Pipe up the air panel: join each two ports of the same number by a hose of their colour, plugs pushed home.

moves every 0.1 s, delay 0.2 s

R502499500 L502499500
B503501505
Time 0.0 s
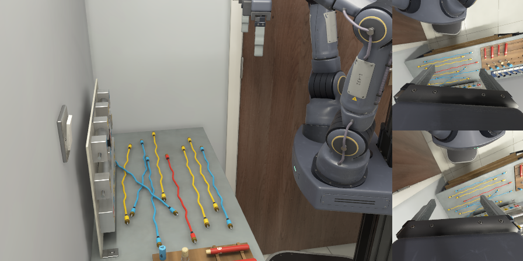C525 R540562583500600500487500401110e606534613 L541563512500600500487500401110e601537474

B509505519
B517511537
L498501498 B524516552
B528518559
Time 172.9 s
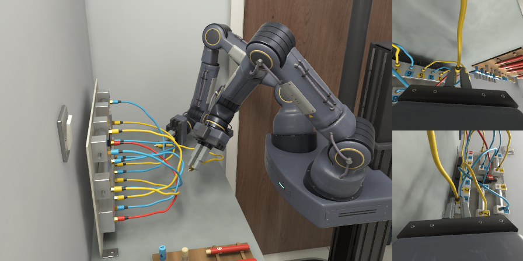C525 R466662567443514419504402480011e520578622 L497651510452573452569498428012e545555485

R462500486 L494500501501504501500
R470500489 L495500500e496503495
R484499494 L498500500
L500500500500501500500
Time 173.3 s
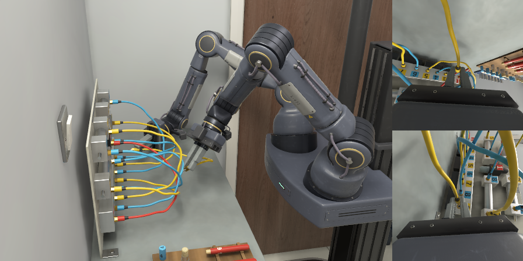C525 R447662561443514419504402480011e514583616 L494652511448573455565499424012e544555484

hold
hold
hold
R493498500501500499500
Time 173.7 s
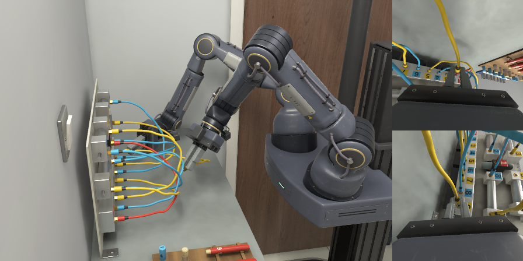C525 R443662560443514419504402480011e512584614 L493652512448573456564499423012e544556483

R487498500501500498500
R487499498
R490499498
R490498498500501500500
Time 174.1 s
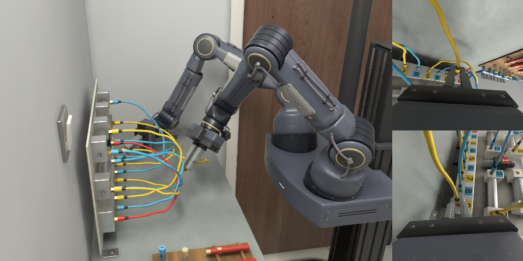C525 R439662560443516419502402479011e512585613 L493652511448573456564499423012e543556483

R489497497500502500500
R486498496
R482497496500503501500
R484497496
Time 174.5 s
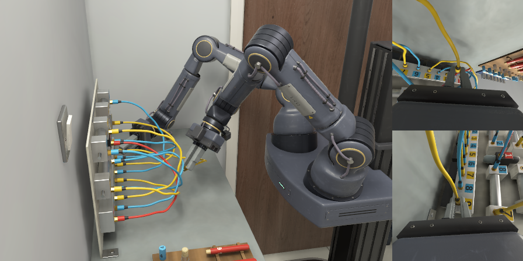C525 R436662559443516420502402479011e511586612 L493652512447573456564499423012e544556483

R487497497
hold
hold
R494498498500502501500
R500499499500500500512
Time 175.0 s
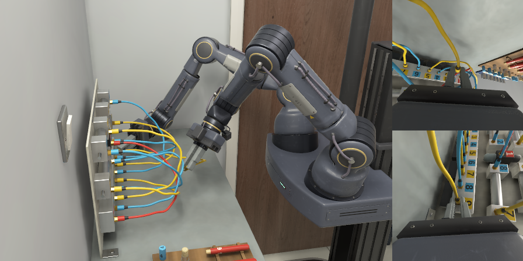C525 R434662559443516419502402479011e510587611 L494651512447573456564499423012e543556483

R502499499
hold
hold
hold
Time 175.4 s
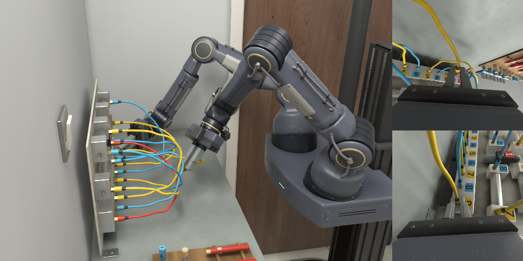C525 R434662559444516419502402479011e510587612 L493652511448573456564499423012e543556483

hold
R504499500 L501498500
R516499504 L496492505500503500500
R529499509 L491484510500506501500
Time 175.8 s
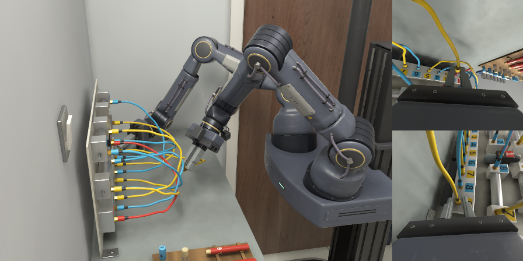C525 R434662559444516419502402479023e511586612 L493652511448573456564499423012e544556483

R533498513500500501500 L485476514500509501500
R532498514 L479471516500512501500
R538497516500500501500 L473467516500514501500
R545497516500500501500 L470465515500514501500
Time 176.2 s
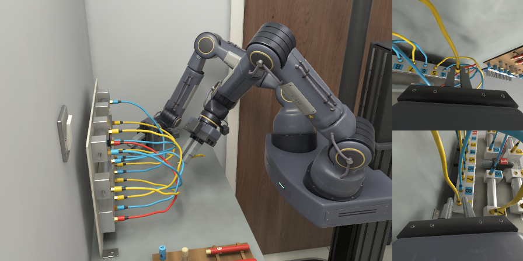C525 R446662563443516419502402479023e515582617 L488644516443572461556499417012e546553482

R549497516 L468464516500514501500
R548497515 L467466515500514502500
R549498515 L464467512500514502500
R549498515 L463470509500513501500
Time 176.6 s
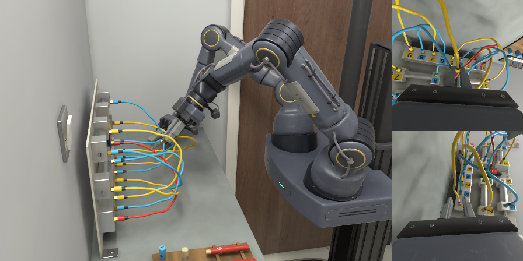C525 R465661570443515420503402479023e522576624 L474629524436572474537499407012e548552479

R549498515 L464476506500510501500e489510494
R548497515501499501500 L466482503500508501500
R541493510506499502500 L468489499
R531490505511500502500 L473495496
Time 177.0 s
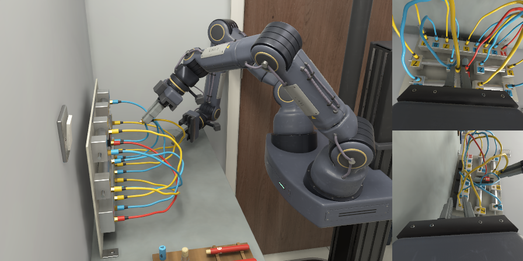C525 R482660577442515420503402479023e527574628 L460619527431571484522500403012e546554477

R517493501509500501500 L484499496
R507497499
hold
hold
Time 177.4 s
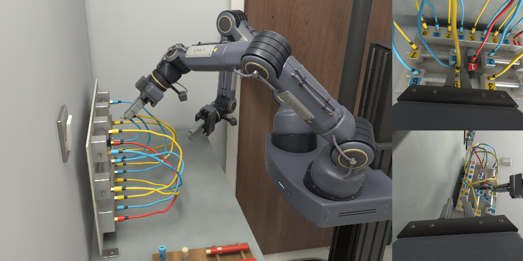C525 R496657580442523422505405468023e535566629 L449616527431571487519500402012e541558478

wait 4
R501499500
hold
hold
hold
L492497497500501500500
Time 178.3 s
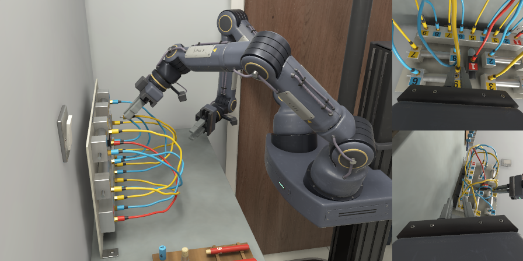C525 R496657580442523422505405468023e535566629 L449616527430571487519500402012e541558478

L483495496500502500500
L483496496
L488498497
R501499499 L490498496
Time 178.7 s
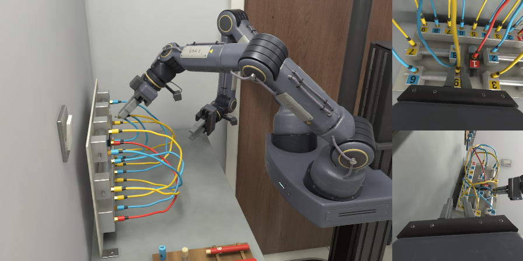C525 R496657580442523422505405468023e535566629 L444615526431571488517500401012e540560478

L489499495500500502500
L487499493500500503500
L483499491500499504500
L483499491
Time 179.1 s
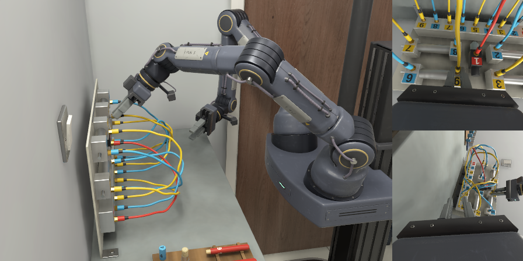C525 R496657580442523422505405468023e535566629 L440615525430571488517500401012e538562479

hold
hold
hold
L486499492
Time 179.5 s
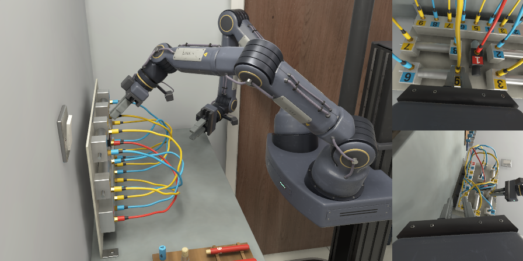C525 R496657580442523422505405468023e535566629 L439615525430571488517500401012e537563479

hold
L493499495500500502500
L500500498500501501512
L502500499
hold
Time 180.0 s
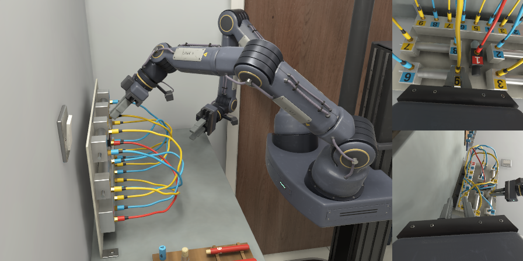C525 R496657580442523422505405468023e535566629 L439615525431571488517500401012e537563479

L501500499500500500500
L505498500
L521497503e508492493
L536496505e516484490
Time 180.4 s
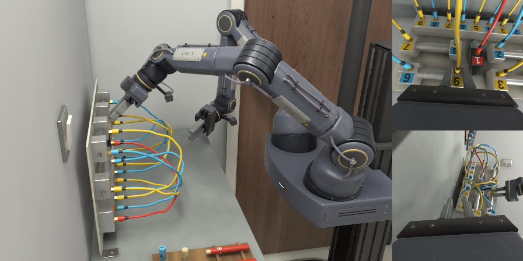C525 R495657580442523422505405468023e534566629 L439615525430571489517500401024e537562479

L539494505e518483492
L534494505
L536494505500499500500
L541495506
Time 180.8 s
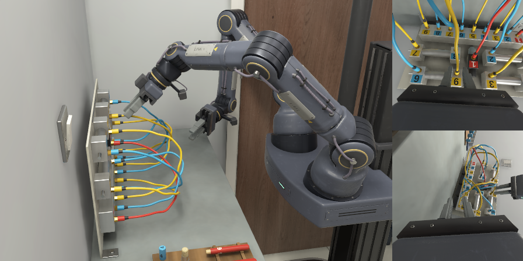C525 R496657580442523422505405468023e535566629 L450614527430571489516500401024e543557476

L545495507
R501499499500500500527 L546496507500500499527
L548497508
R501499499500500501540 L547497507500500500540e518488496
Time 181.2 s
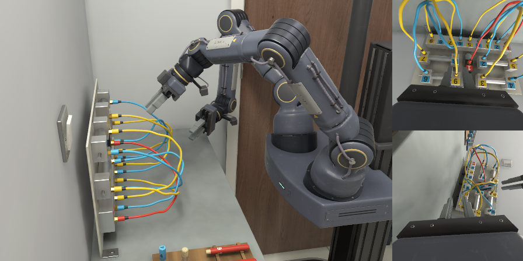C525 R496657580442523422505405468023e535566629 L467612530430570488517500401024e552550475

R501499500500500501540 L546497507500500500540e517490497
R501499500501500500537 L541498506
L525499503
R501499499500500500500 L510499500
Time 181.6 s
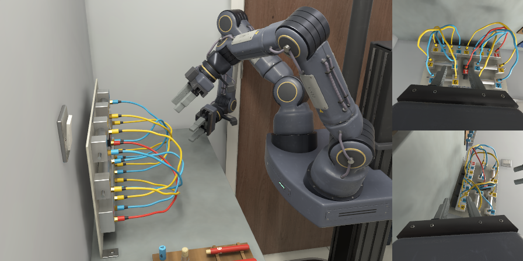C525 R496657580442523422506405468048e534566629 L487611533430570488517500401059e561544473

hold
hold
hold
hold
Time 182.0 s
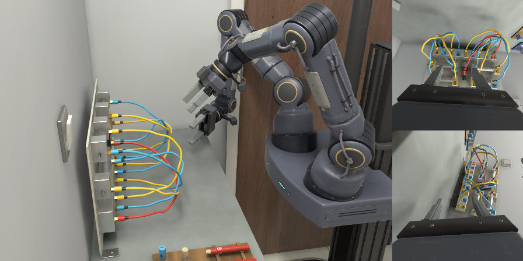C525 R496657580442523422505405468070e535566629 L493611534430571488517500401071e563542473

hold
hold
hold
hold
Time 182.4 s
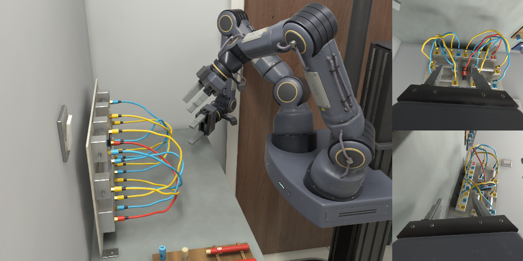C525 R496657580442523422505405468070e535566629 L493611534430571488517500401071e563542473

hold
hold
hold
hold
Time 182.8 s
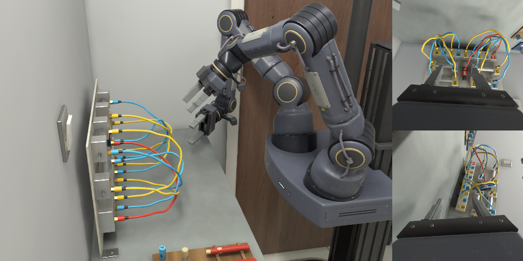C525 R496657580442523422505405468070e535566629 L493611534430571488517500401071e563542473

done
